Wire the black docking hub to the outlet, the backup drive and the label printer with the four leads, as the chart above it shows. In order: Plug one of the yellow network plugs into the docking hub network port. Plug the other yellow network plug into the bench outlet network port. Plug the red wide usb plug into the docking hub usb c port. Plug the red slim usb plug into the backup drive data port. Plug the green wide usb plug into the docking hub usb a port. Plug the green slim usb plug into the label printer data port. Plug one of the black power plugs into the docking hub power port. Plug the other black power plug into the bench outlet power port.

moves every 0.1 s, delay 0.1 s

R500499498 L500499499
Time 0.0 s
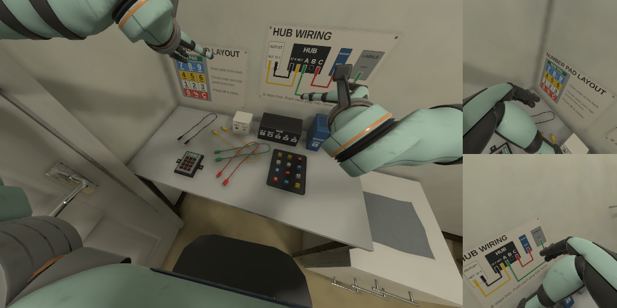C553 R551549331473535590595495530081t513490603i518589604m503590605e612530277 L476541360559562552577477440081t513510603i518411604m503411605e399510299 E511549

L504504502499500499500
L510511507498499498500
L515520512497498497500
L520527517496498495500
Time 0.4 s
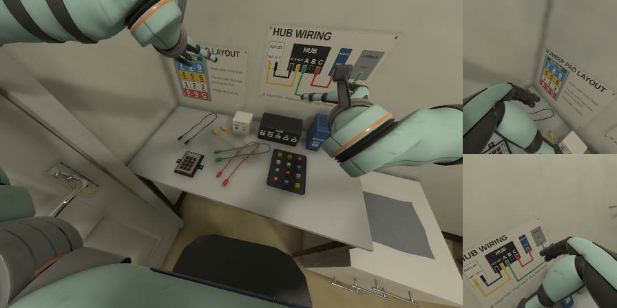C553 R551549331473536590595495530081t513490603i518589604m503590605e612530277 L480546364560562551577473442081t513510603i518411604m503411605e403512304 E511549

L524532520496498494500
L526535521496497494500
L527536522495497493500
L527536522495497493500
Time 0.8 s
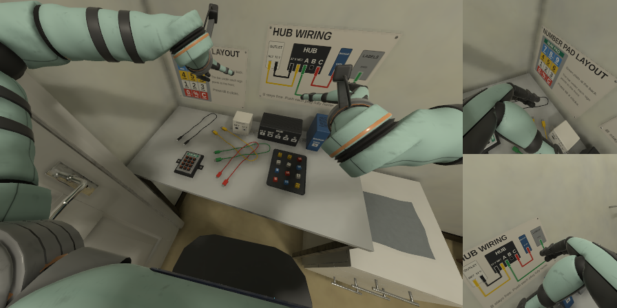C553 R551549331473536590595495530081t513490603i518589604m503590605e612530277 L492562373564560548576461448081t513510603i518411604m503411605e414521313 E511549

L527537522496497493500
L527537522496497493500
R499498499 L527537522496497492500
L527537522496497492500
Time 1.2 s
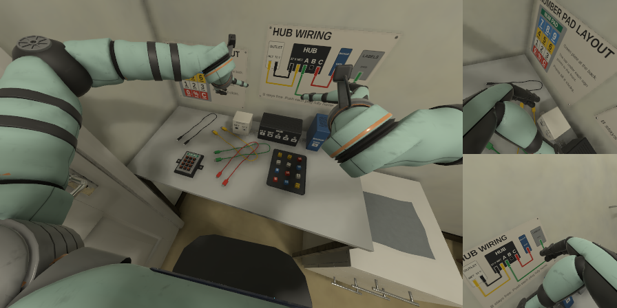C553 R551549331473536590595495530081t513490603i518589604m503590605e611530277 L504579384568557547574450455081t513510603i518411604m503411605e426534321 E511549

L526536522496497493500
L524533521496498493500
L521528517497498494500
L517523513498498495500
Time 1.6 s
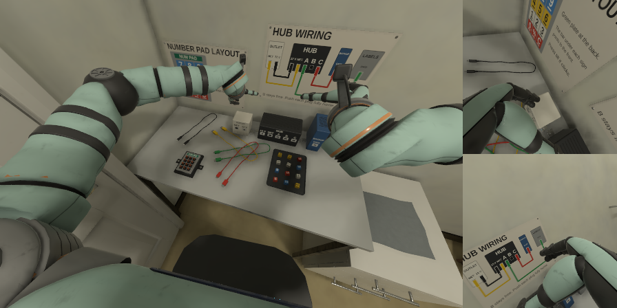C553 R551549331473536590595495530081t513490603i518589604m503590605e611530277 L515594393571553545570440461081t513510603i518411604m503411605e440547324 E511549

L510514508499499497500
L503505503500499498500
hold
hold
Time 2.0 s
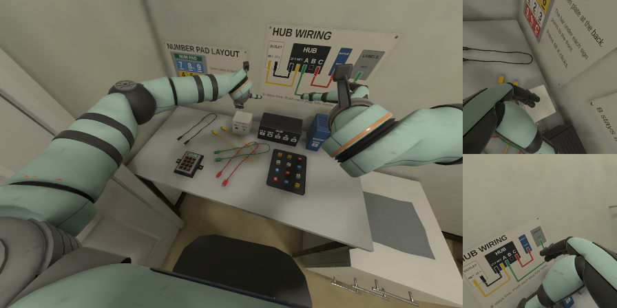C553 R551549331473535590595495530081t513490603i518589604m503590605e611530277 L518598396572551546568437463081t513510603i518411604m503411605e444551324 E511549

hold
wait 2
L499497498
hold
L499497498
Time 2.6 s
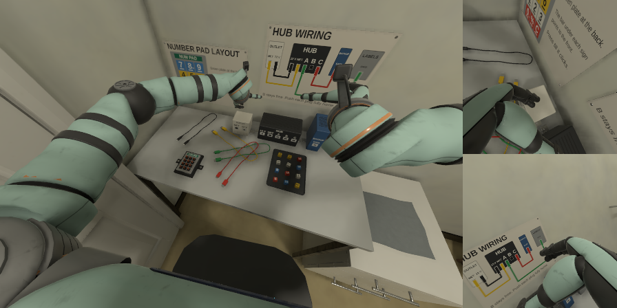C553 R551549331473536590595495530081t513490603i518589604m503590605e611530277 L518598396572551546568437463081t513510603i518411604m503411605e443550324 E511549

hold
hold
B501501502
B509507511
B520516527
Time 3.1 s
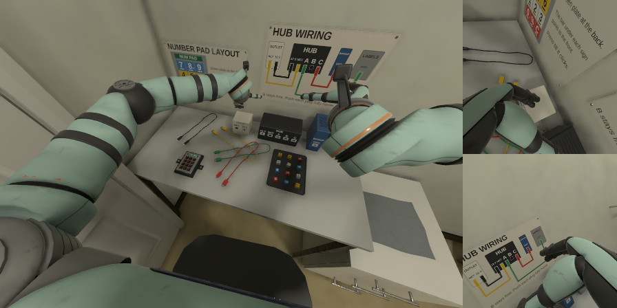C552 R551549331473535590595495530081t513490603i518589604m503590605e610530280 L518598396572551546568437463081t513510603i518411604m503411605e442550325 E511549

B530524541
B536529548
B535529547
B529524538
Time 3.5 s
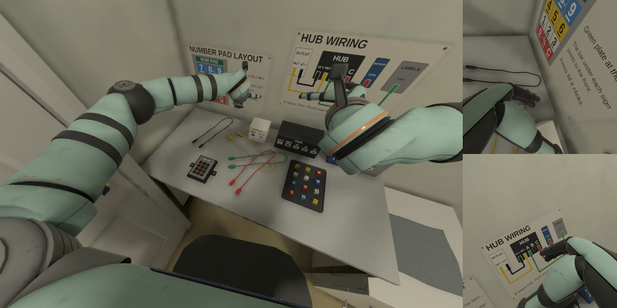C553 R551549332473536589595495530081t513490603i518589604m503590605e608530281 L517598396572551546568437463081t513510603i518411604m503411605e440550325 E511549

B518514523
hold
hold
hold
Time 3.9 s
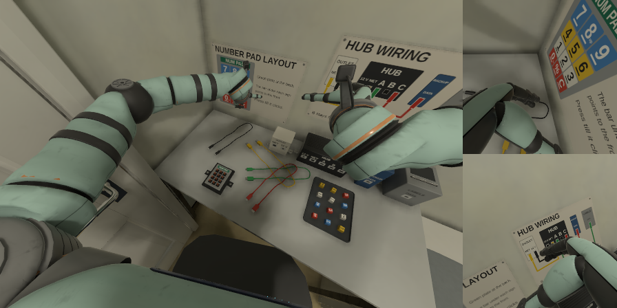C553 R552548330473536590595495530081t513490603i518589604m503590605e613529274 L519598394573551546568437463081t513510603i518411604m503411605e445549322 E511549

hold
hold
hold
hold
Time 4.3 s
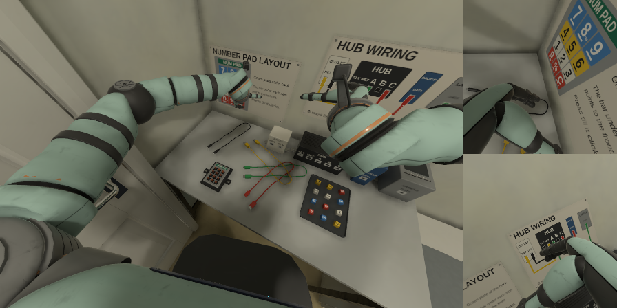C553 R551549332473536590595495530081t513490603i518589604m503590605e611530277 L518598396572551546568437463081t513510603i518411604m503411605e443550324 E511549

hold
hold
hold
hold
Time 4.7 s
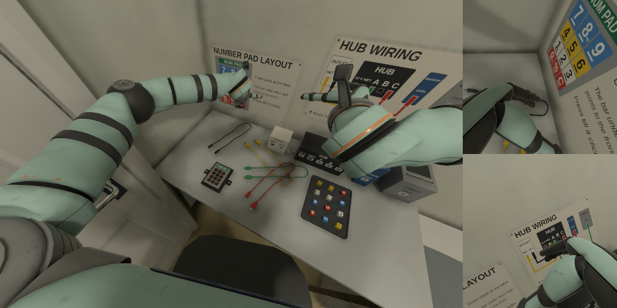C553 R551549331473535590595495530081t513490603i518589604m503590605e611530277 L518598396572551546568437463081t513510603i518411604m503411605e443550324 E511549

Ri498500500m500490501
Ri497500500m500463490
Ri496500500m501451469
Ri497500500m502463462
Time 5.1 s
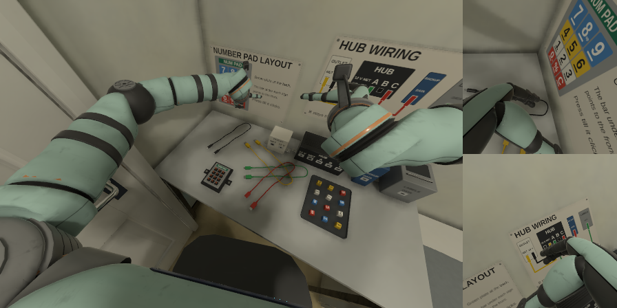C553 R551549331473536590595495530074t513490603i516589604m503563601e611530277 L518598396572551546568437463081t513510603i518411604m503411605e444550324 E511549

Rm501484471
hold
Rm500498494
Rm500499496
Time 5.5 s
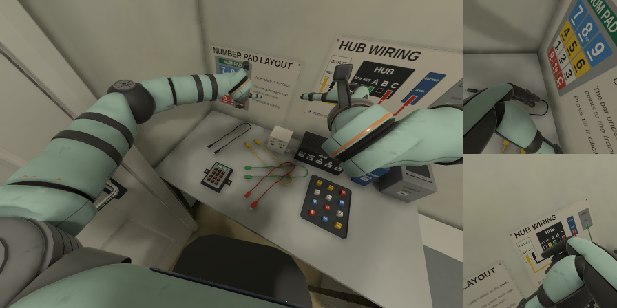C553 R551549331473535590595495530061t513490603i513589604m505537566e611530277 L518598396572551546568437463081t513510603i518411604m503411605e443550324 E511549

R497503501499501500500t500505501i499496501
R493511504498502500500t500509500i499491499
R488519509497502499500t500511496i500488495
R484528514495502499500t500513489i500487487
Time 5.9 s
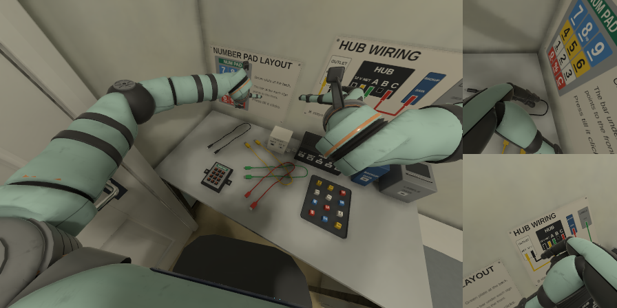C553 R549553333475537589596496529050t513496604i512581604m505536563e607532281 L518598396572551546568437463081t513510603i518411604m503411605e443550324 E511549

R483534517495502499500t500512487i500489488
R482538518495502499500t500511490i500490492
R481540519496500499500t500510495i501490498
R481541520496499500500t500507499i500499499
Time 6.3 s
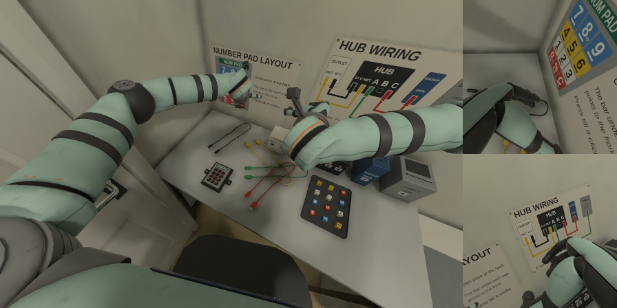C553 R542569342479544587596496526027t513512591i513566591m505536562e598543290 L518598396572551546568437463081t513510603i518411604m503411605e444550324 E511549

R483542519496498500500t500506499i501492498m500500499
R484542519497496500500t500499500i500498500m501500500
R485542520498495500500t501500500i500497501
R486542520499494500500t501501500i500500501
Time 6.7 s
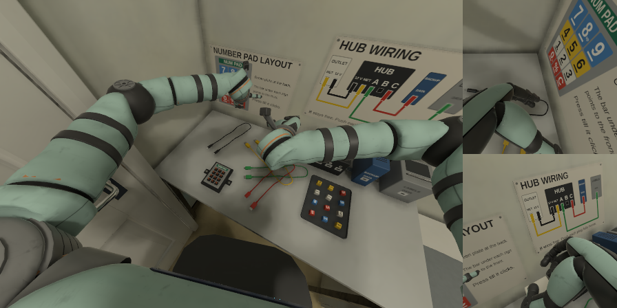C553 R535589351476549584596497529019t513517590i514560591m505536562e590554294 L518598395572551546568437463081t513510603i518411604m503411605e444550324 E511549

R487543520499493500500t500504499i501495498
R488543519498492501500t501514496i503485494m500500498
R489544518498491501500t500501500i500501500m499500500
R490544518498491500500t500497501i499506502
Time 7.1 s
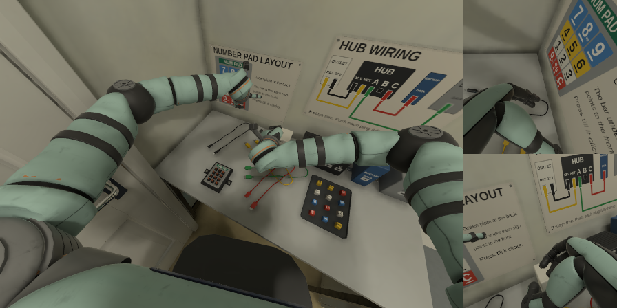C553 R529609361468551580592498539007t514525589i516551588m506536561e583561296 L518598395572551546568437463081t513510603i518411604m503411605e444550324 E511549

R492544517498491499500
R493545515497492499500
R495543512496493499500
R497537509495494499500
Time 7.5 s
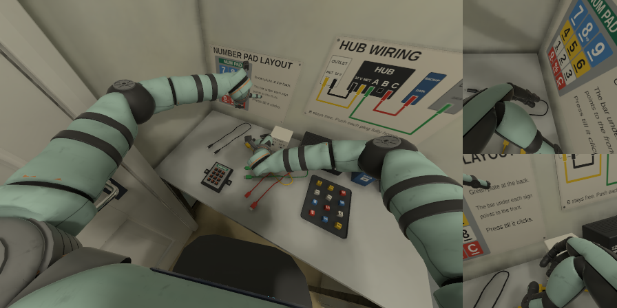C553 R525630368459554574587498550016t514519590i514559591m505536562e575569296 L518598395572551546568437463081t513510603i518411604m503411605e444550324 E511549

R499530506495496499500
R499522503496498499500
R500513500497499499500
R501505499
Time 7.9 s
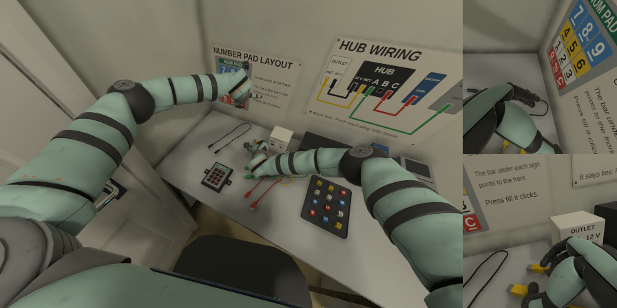C553 R524643371457559568584500554016t514519590i514560591m505536562e570573296 L518598395572551546568437463081t513510603i518411604m503411605e444550324 E511549

hold
R500498499
hold
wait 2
R500497498
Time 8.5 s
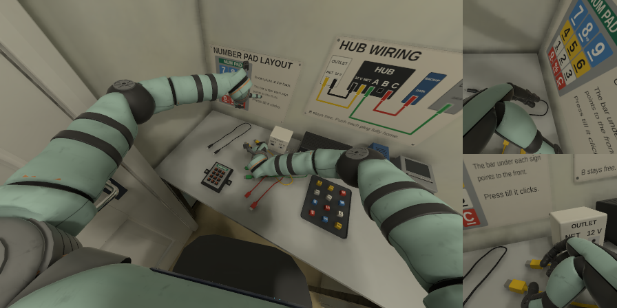C553 R524644371457560567584500554016t514519590i514560591m505536562e570574296 L518598395572551546568437463081t513510603i518411604m503411605e444550324 E511549

hold
hold
hold
R495505506
R490513514500499500500
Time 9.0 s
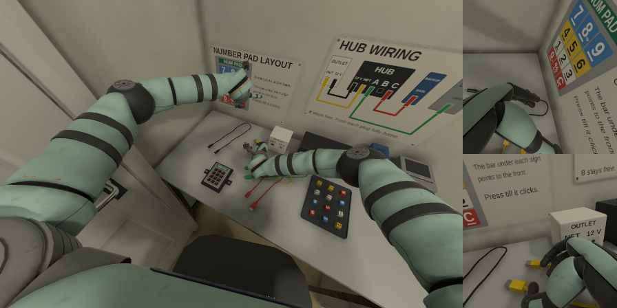C553 R524644371457560567584500554016t514519590i514560591m505536562e568575296 L518598395572551546568437463081t513510603i518411604m503411605e444550324 E511549

R488517517500498500500
R488518517
R492516511
R496511504
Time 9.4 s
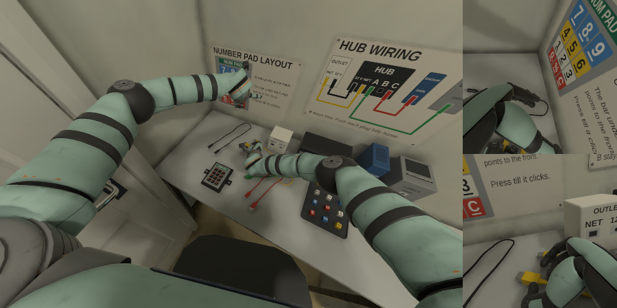C553 R518652379455560566583500556016t514519590i514560591m505536562e555582293 L518598395572551546568437463081t513510603i518411604m503411605e444550324 E511549

R499505500
R500503498500500500500
Rm501501503
hold
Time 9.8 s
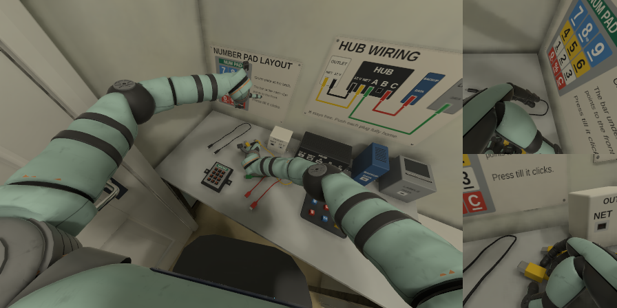C553 R518654381456560566583500556016t514519590i514560591m505536560e553584293 L518598396572551546568437463081t513510603i518411604m503411605e444550324 E511549

Rm500501504
hold
hold
R499500499m500501505
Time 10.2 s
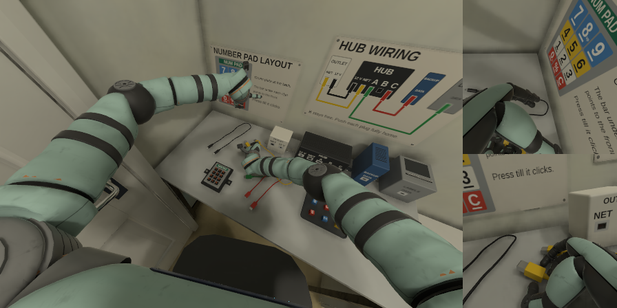C553 R518654380456560566583500556017t514519590i514560591m505536560e553584292 L518598396572551546568437463081t513510603i518411604m503411605e444550324 E511549

hold
R499501499m500501505
Rm499501505
hold
Rt500505500i500495500m499500502
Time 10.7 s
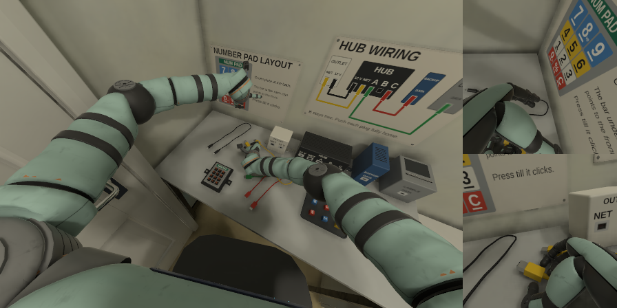C553 R518654380456560566583500556017t514519590i514560591m505536562e553584293 L518598396572551546568437463081t513510603i518411604m503411605e444550324 E511549

Rm500500501
Rt501504500
Rt501502500i501495500
hold
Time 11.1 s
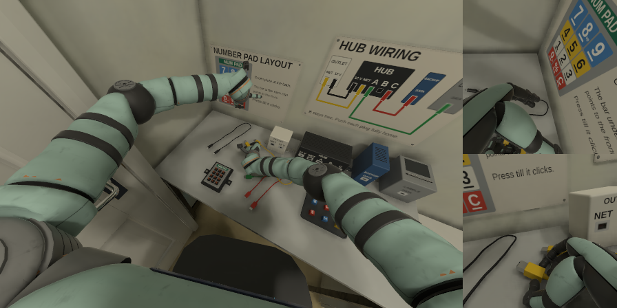C553 R518654380456560566583500556009t514524590i515554591m505536560e553584292 L518598396572551546568437463081t513510603i518411604m503411605e444550324 E511549

Rt500502500i500495500
Rt500503500i499500500
Rt500503500i500501500
Rt500498500i500499500
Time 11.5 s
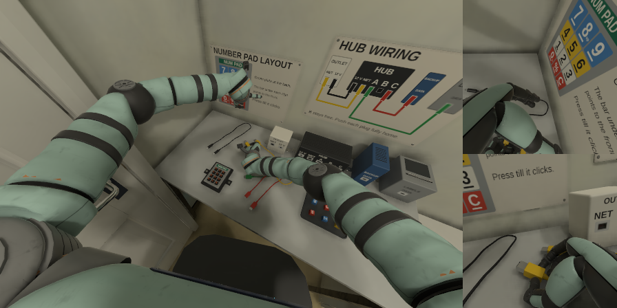C553 R518654380456560566583500556006t515526591i515553592m505536560e553584292 L518598396572551546568437463081t513510603i518411604m503411605e444550324 E511549

Rt500503498i501493498m500500501
Rt501509495i502488494m500500498
Rt501513493i503486492
R499498498m500500497
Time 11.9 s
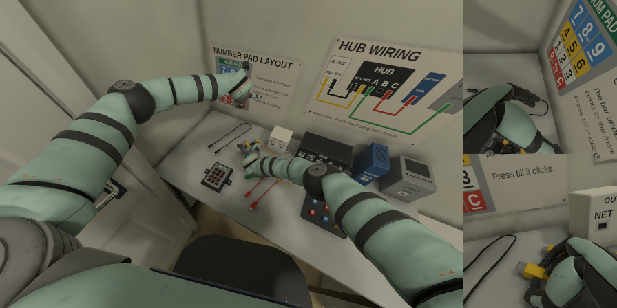C553 R518654380456560566583500556005t515526590i515550591m505537559e553584292 L518598396572551546568437463081t513510603i518411604m503411605e444550324 E511549

R499494498t501513494
R500490498t501511495i502489494m500500497
R501486498t500507497i501492496
R500485499t500506498i501493497m500500498
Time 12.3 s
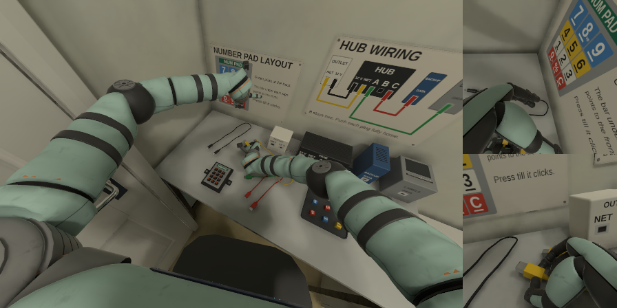C553 R518651380456560566583500556005t515526590i515551592m505537556e556581293 L518598395572551546568437463081t513510603i518411604m503411605e444550324 E511549

R500486499m500500498
R501489498
R501494498m500501498
hold
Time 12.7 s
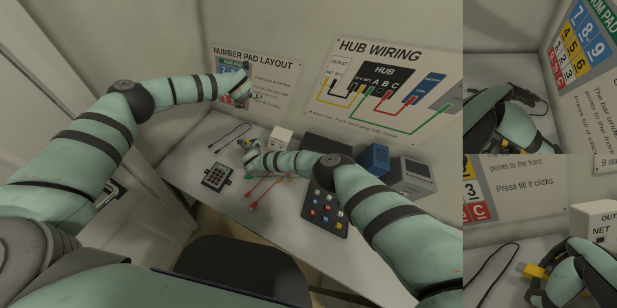C553 R518647380456560566583500556005t515526590i515550592m505537553e558578295 L518598395572551546568437463081t513510603i518411604m503411605e444550324 E511549

R500498499
hold
R501497497
R504492492500503500500
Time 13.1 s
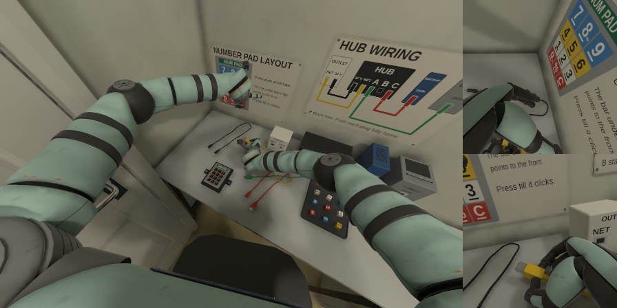C553 R518647379456560566583500556005t515526590i515550592m505538553e559578295 L518598395572551546568437463081t513510603i518411604m503411605e444550324 E511549

R508486486499507500500
R513482480499510499500t501507497
R518481476499512499500t501508496i502491495
R524485473498515499500t501510495i502490494
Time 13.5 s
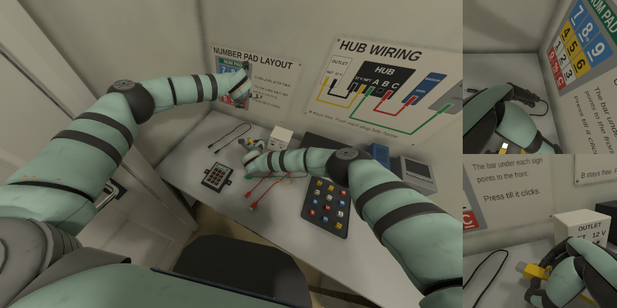C553 R524640372466561571590500543005t515526590i515550592m505538553e567573296 L518598395572551546568437463081t513510603i518411604m503411605e444550324 E511549

R528491472498518499500t501511495i502489494
R531496474498519500500t501513494i502488493
R534498475497519500500i503487492
R535499477497519499500t501513493
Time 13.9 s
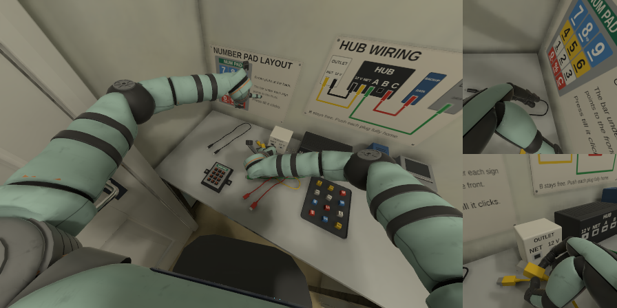C553 R538638360486564575598501518005t515526590i515550592m505538553e577575294 L518598395572551546568437463081t513510603i518411604m503411605e444550324 E511549

R535499478498519499500
R536499478498519500500e515505493
R536499479498519500500
R536500480498519500500
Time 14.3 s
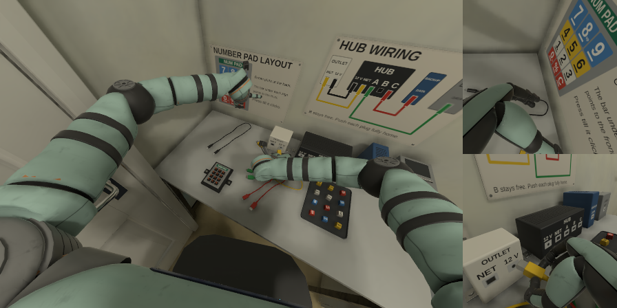C553 R554638351507567574599501490005t515526590i515550592m505538553e584578290 L518598395572551546568437463081t513510603i518411604m503411605e444550324 E511549

R536500481498519500500
R537500481497519500500
R535502483497518500500
R532509487498515500500
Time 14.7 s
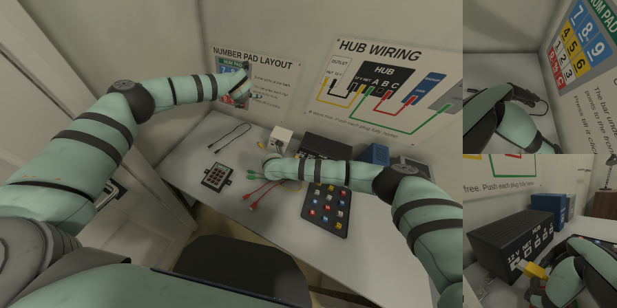C553 R570639343526570567593501463005t515526590i515550591m505538553e591579286 L518598395572551546568437463081t513510603i518411604m503411605e443550324 E511549

R527513492499513500500i503488493
R519513496499510500500t501509496i502491496
R512510499499506501500t500507496i501492496
R506505499t500506497i501494497
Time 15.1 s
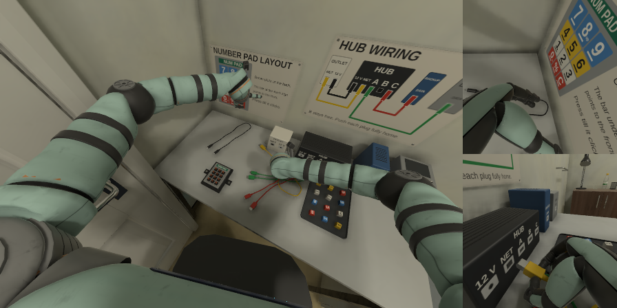C553 R580645342535571561586501450005t515526590i515550592m505538553e592581284 L518598395572551546568437463081t513510603i518411604m503411605e443550324 E511549

R501500498500501500500
hold
hold
R502500502499498498500
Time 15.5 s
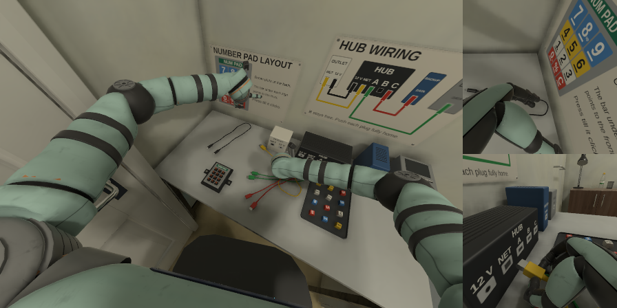C553 R580645342535571561586501449006t515526590i515550592m505538553e592582284 L518598395572551546568437463081t513510603i518411604m503411605e443550324 E511549

R504502505498496497500
R504503506499495497500
R504502504499496497500
R502500502499498498500
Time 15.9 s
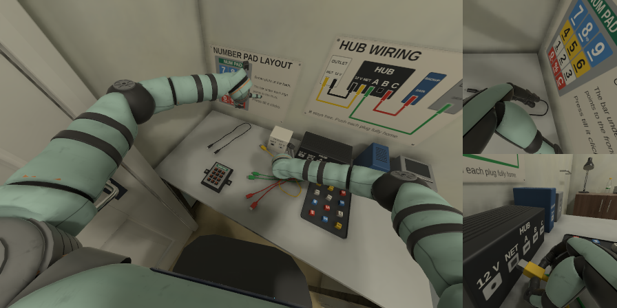C553 R582647344535571561589496454006t515526590i515550592m505538553e591582285 L518598395572551546568437463081t513510603i518411604m503411605e443550324 E511549

R500499500
hold
hold
R500498499500499499500
R501498500499499498500
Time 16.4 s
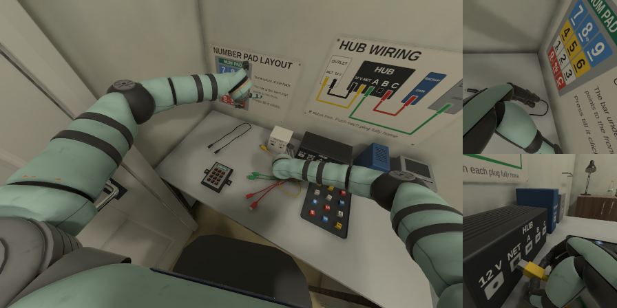C553 R582647345535571561589495455006t515526590i515550592m505538553e590582285 L518598395572551546568437463081t513510603i518411604m503411605e443550324 E511549

R502498501
R502498501
R501498501
R501498501
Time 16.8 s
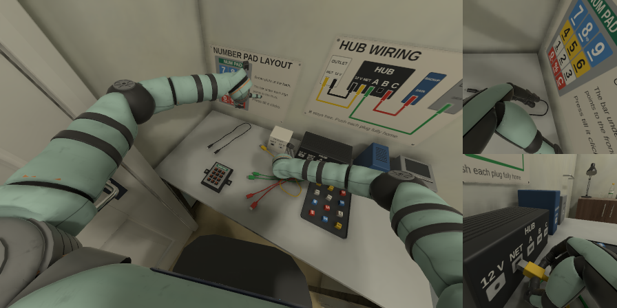C553 R583647345536571561589493455006t515526590i515550592m505538553e590582285 L518598395572551546568437463081t513510603i518411604m503411605e443550324 E511549

hold
Rt500507497
R500498500t500509496i502492496
Rt500510495i502491495
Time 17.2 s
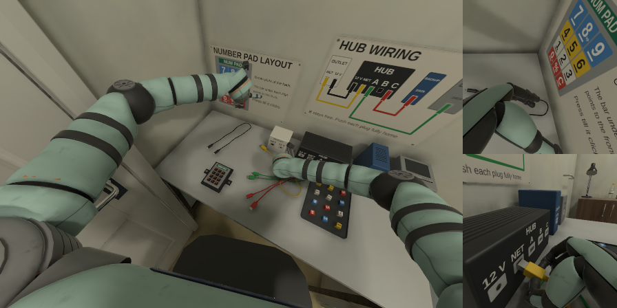C553 R583647346536571561589493455006t515526590i515550591m505538553e590582285 L518598396572551546568437463081t513510603i518411604m503411605e444550324 E511549

Rt501512494i502489494
R500497500t501513494i502488493
R500495500i502487493
R501493500
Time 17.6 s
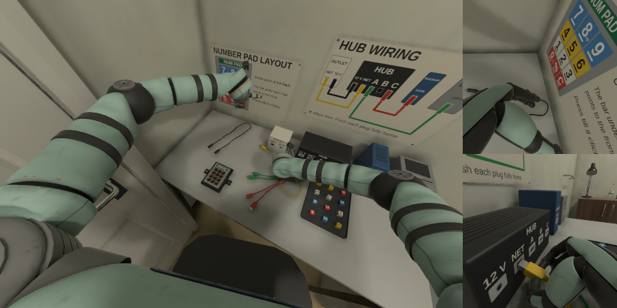C553 R583647346536571561589493455005t515526590i515550592m505538553e590582285 L518598396572551546568437463081t513510603i518411604m503411605e444550324 E511549

R501492501t501514493
R500494502i500487492
hold
hold
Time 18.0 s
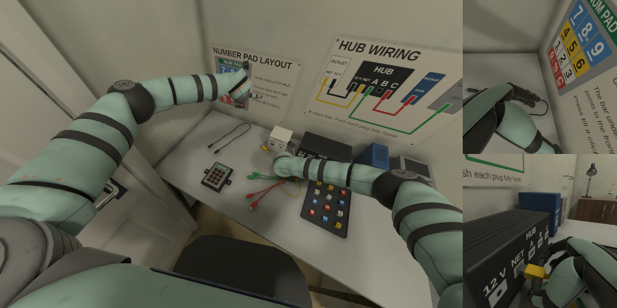C553 R583645346536571561589493455005t513527590i517550592m505538553e590581286 L518598396572551546568437463081t513510603i518411604m503411605e443550324 E511549

hold
Rt504513494
hold
R500498500500501500500t505520489i503480486
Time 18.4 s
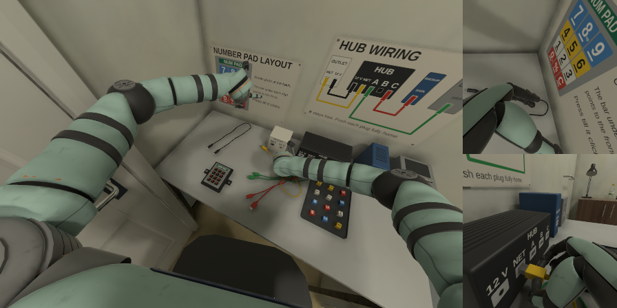C553 R583645346536571561589493455005t513527590i516551592m505538553e591581286 L518598396572551546568437463081t513510603i518411604m503411605e444550324 E511549

R500498500500503500500t505524485i504477482
R500498502501505500500t506525483i505476480
R500498503501505500500
R502498504500505500500i506475480
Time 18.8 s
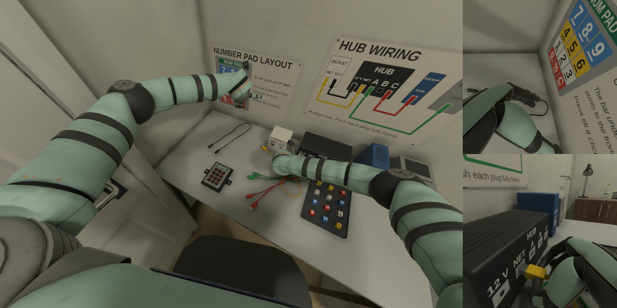C553 R583645347539570560587494451005t513527590i515551592m505538553e589582286 L518598396572551546568437463081t513510603i518411604m503411605e444550324 E511549

R503498505500505499500
R504498505500504499500
R505498505
R505498506501502500500
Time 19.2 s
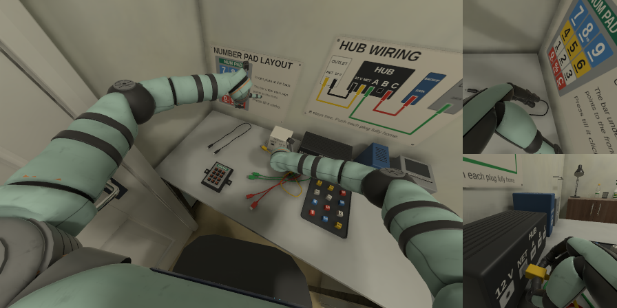C553 R584645348543570557584493446005t513527590i515551592m505538553e586582288 L518598396572551546568437463081t513510603i518411604m503411605e444550324 E511549

R506498507501504500500
R506498507500506500500
R505499505500506500500
R503498503501504499500
